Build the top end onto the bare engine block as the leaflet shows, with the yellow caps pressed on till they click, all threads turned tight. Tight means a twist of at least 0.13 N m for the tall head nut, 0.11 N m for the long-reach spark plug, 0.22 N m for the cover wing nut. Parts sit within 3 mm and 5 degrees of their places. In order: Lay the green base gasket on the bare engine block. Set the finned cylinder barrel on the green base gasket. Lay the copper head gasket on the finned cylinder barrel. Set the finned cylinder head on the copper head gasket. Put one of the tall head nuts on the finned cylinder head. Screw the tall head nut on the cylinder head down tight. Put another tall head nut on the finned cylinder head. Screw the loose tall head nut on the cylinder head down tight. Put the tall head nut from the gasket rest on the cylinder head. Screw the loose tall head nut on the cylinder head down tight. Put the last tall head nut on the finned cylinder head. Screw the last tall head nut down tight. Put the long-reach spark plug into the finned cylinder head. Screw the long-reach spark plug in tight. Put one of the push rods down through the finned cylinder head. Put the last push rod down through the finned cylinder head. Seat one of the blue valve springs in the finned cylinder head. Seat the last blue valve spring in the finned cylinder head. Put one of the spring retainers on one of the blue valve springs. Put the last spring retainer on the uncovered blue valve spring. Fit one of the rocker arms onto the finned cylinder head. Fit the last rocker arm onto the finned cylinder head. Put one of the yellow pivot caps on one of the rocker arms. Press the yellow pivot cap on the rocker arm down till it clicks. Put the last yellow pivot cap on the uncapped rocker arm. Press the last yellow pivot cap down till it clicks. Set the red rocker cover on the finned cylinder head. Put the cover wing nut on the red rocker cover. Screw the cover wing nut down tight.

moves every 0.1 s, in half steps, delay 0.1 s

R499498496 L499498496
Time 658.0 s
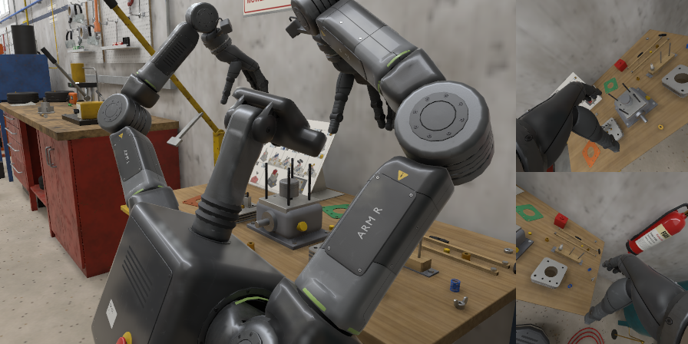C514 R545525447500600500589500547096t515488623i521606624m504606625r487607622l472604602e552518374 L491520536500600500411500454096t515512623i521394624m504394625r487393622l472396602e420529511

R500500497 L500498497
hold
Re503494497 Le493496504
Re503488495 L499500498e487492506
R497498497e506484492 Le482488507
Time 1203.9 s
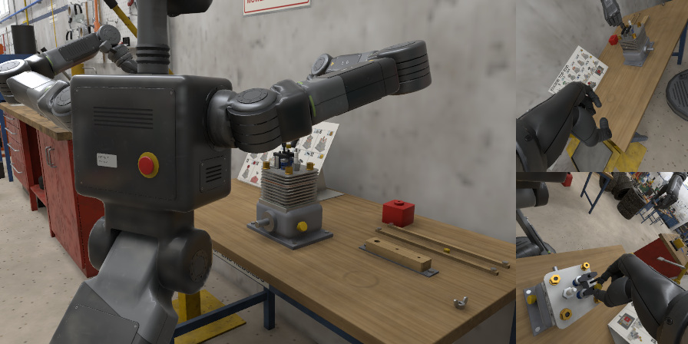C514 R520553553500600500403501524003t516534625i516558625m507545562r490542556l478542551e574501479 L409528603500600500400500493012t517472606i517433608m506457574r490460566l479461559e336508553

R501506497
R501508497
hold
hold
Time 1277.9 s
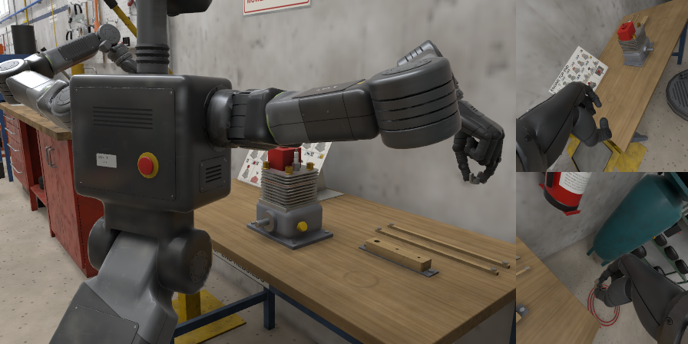C514 R598546445500600499580499440002t515535624i516561626m506545562r490542556l478542550e547510388 L409528602500600500400500493012t517472606i517433608m506457574r490460566l479461559e336508553

hold
hold
Rt504515495r500501500
hold
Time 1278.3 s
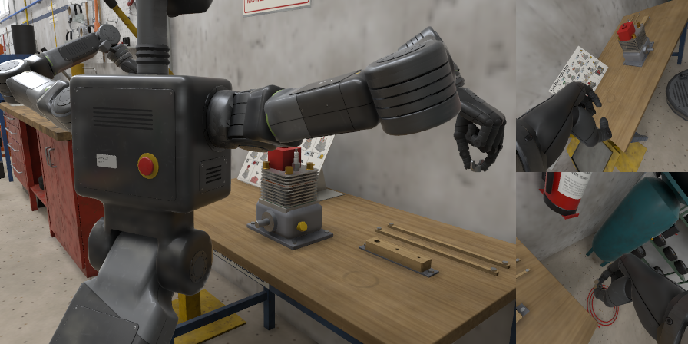C514 R598543445500600499580500440002t515535624i516561626m506545562r490542556l478542550e547506389 L409528602500600500400500493012t517472606i517433608m506457574r490460566l479461559e336509553

hold
hold
hold
hold
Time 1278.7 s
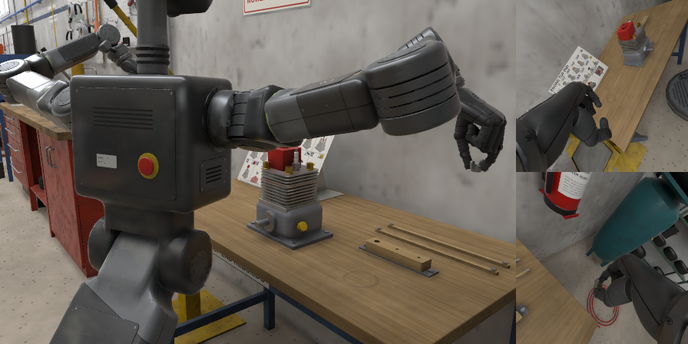C514 R598543445500600499580499440002t517535624i516560626m506545562r490543556l478542550e547506389 L409528602500600500400500493012t517472606i517433608m506457574r490460566l479461559e336509553

R501500506
R497504517500494500500
R492514539500482500500e518516509
R485524565500470500500e533530517
R478528588500460500500e545538529
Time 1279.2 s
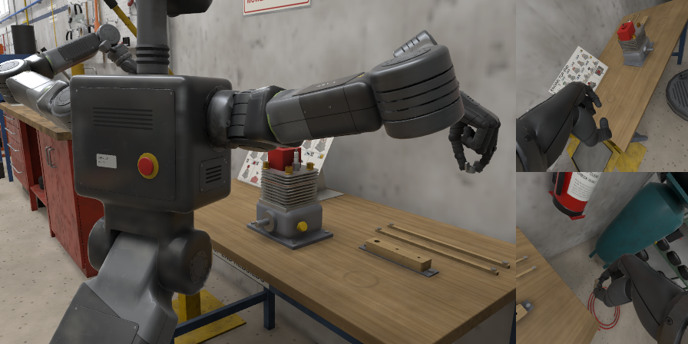C514 R597545450500600500584499446002t517535624i516560626m506545562r490543556l478542550e548507390 L409528602500600500400500493012t517472606i517433608m506457574r490460566l479461559e336509553

R468528609500450500500e556542542
R456522624500442500500e564548553
R444512632500434500500e566544568
R431502636501426502500t501515495i502485494e565540579
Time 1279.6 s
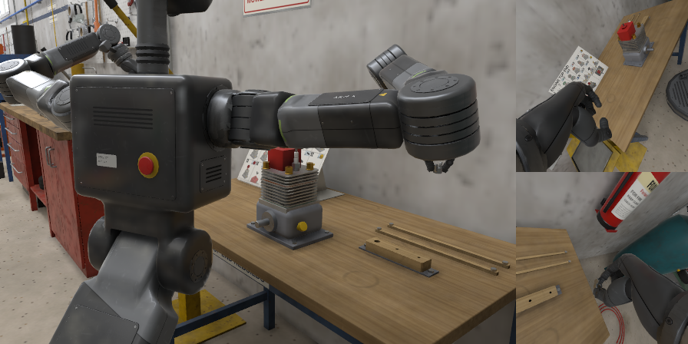C514 R590550472501600500598499480002t517535624i516560626m506545562r490543556l478542550e559516398 L409528602500600500400500493012t517472606i517433608m506457574r490460566l479461559e336508553

R414490640501420502500e564530591
R404478631500418500500e556514597
R397472617500418500500e546502595
R393466601501420502500e536488587 Le502498499
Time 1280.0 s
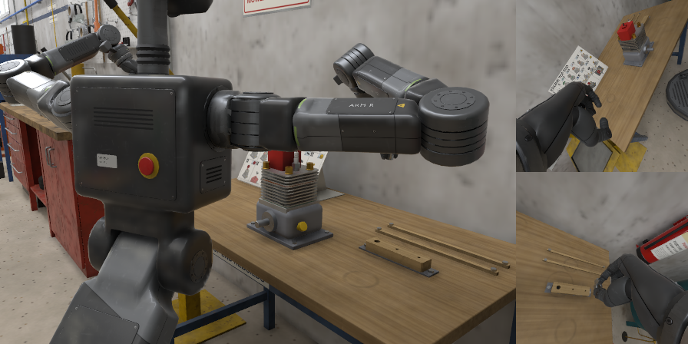C514 R572548499501600499593499536002t516535624i517560625m506545562r490543556l478542550e572522417 L409528602499600500400499493012t517472606i517433608m506457574r490460566l479461559e336509553

R395464582501426502500e525476575 Le502500499
R402466563501432502500e516468561
R412470547501440502500e509470547
R425476534501450502500e505470533
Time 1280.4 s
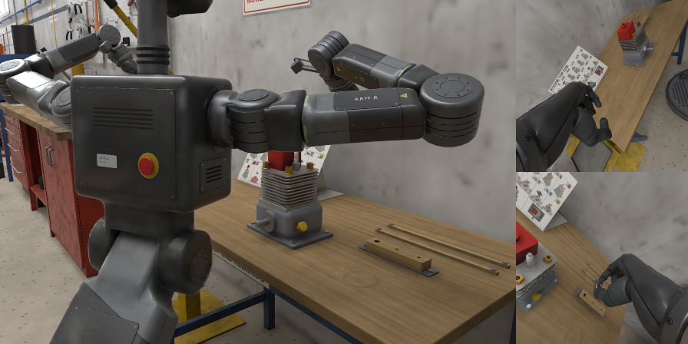C514 R551541515501600499564500577002t516535624i517560625m506545562r490543556l478542550e578517434 L409528602500600500400500493012t517472606i517433608m506457574r490460566l479461559e336508553

R445484520501462502500
R468488511501476502500
R487494504
hold
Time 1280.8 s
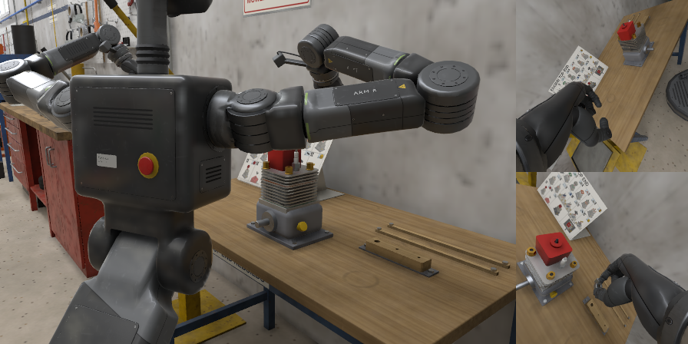C514 R541538519501600500544500590002t516535624i517560625m506545562r490543556l478542550e579513440 L409528602500600500400500493012t517472606i517433608m506457574r490460566l479461559e336508553

hold
R502500499501500502500
hold
hold
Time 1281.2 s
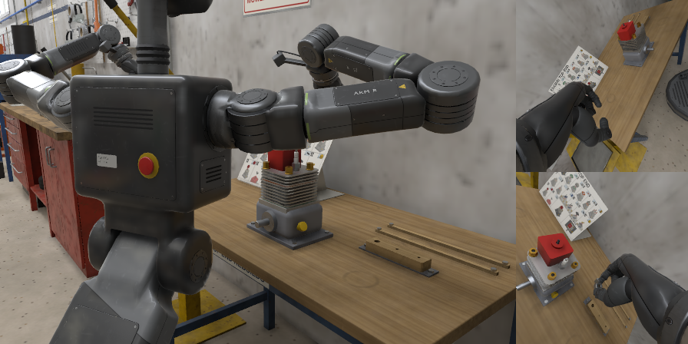C514 R541538519500600500544500590002t516535624i517560625m506545562r490543556l478542550e579513440 L409528602500600500400500493012t517472606i517433608m506457574r490460566l479461559e336508553

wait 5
R501498497
R502500495
hold
hold
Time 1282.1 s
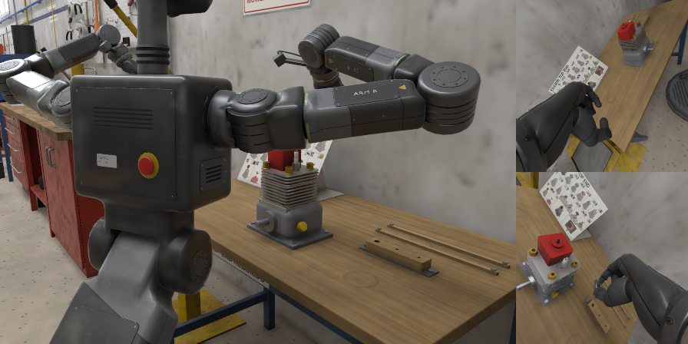C514 R541538519500600500544500590002t516535624i517560625m506545562r490543556l478542550e579513439 L409528602500600500400500493012t517472606i517433608m506457574r490460566l479461559e336508553

R500498500
hold
R490498516500496500500
R468496544500488500500
R448496572500480500500
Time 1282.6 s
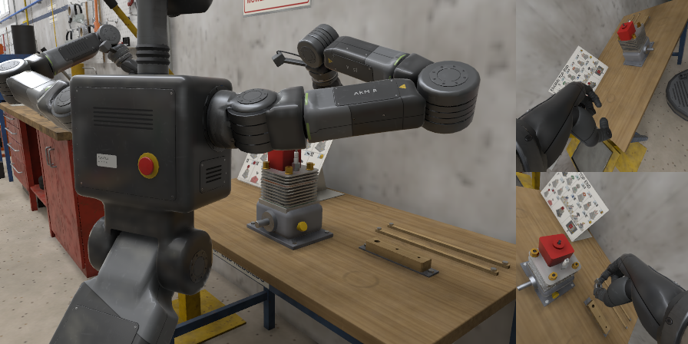C514 R539538521500600500542500591002t516535624i517560625m506545562r490543556l478542550e579513440 L409528602500600500400500493012t517472606i517433608m506457574r490460566l479461559e336508553

R438496583500478500500
R438498583500478500500e490468603
R439498581500478500500
R445500574502478499500
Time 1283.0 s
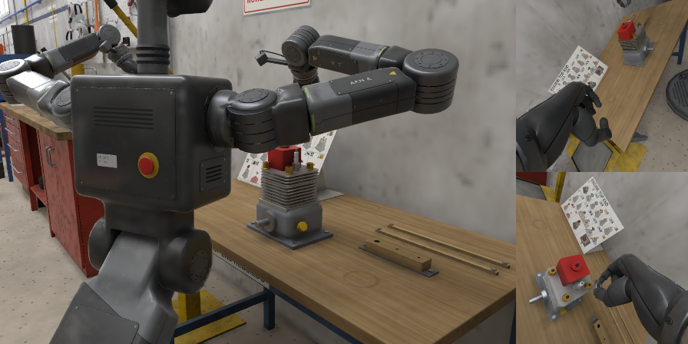C514 R527538537500600500528500596002t516535624i517560625m506545562r490543556l478542550e579507460 L409528603499600500400499493012t517472606i517433608m506457574r490460566l479461559e336508553

R451508564502482499500
R465518546503486501500
R481528525
R495528507
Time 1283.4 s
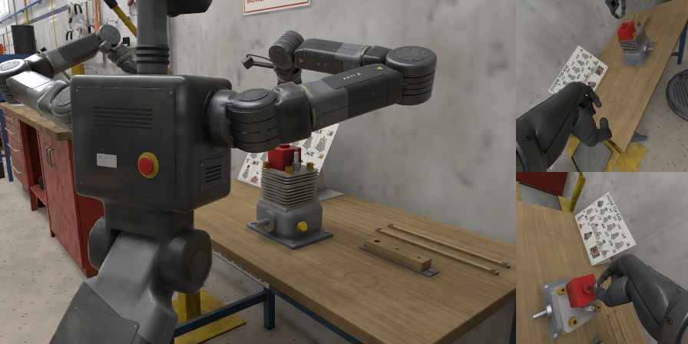C514 R518540550501600500516500599002t516535624i517560625m506545562r490543556l478542550e576505476 L409528603500600500400500493012t517472606i517433608m506457574r490460566l479461559e336508553

R501514497500500500500
hold
hold
hold
hold
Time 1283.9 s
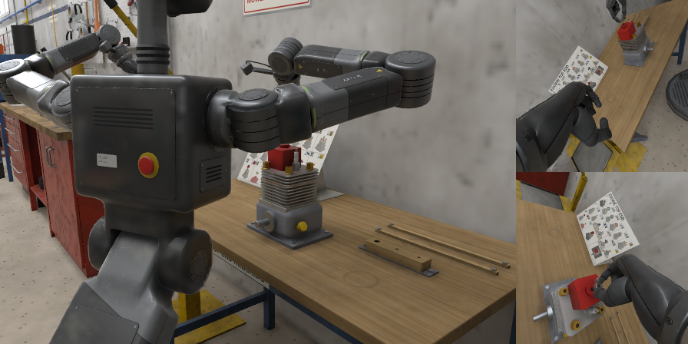C514 R517543550501600500516500599002t516535624i517560625m506545562r490543556l478542550e576506477 L409528603500600500400500493012t517472606i517433608m506457574r490460566l479461559e336508553

hold
hold
R503498496
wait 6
R501506497
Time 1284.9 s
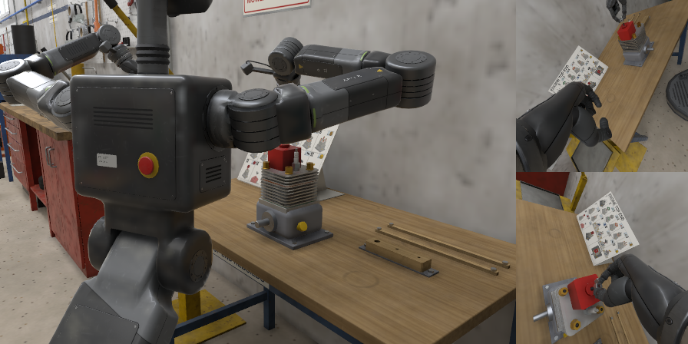C514 R518543550501600500516500599002t516535624i517560625m506545562r490543556l478542550e576507477 L409528603500600500400500493012t517472606i517433608m506457574r490460566l479461559e336508553

R501512497
R501512497
R501508497502500499500
R501508497
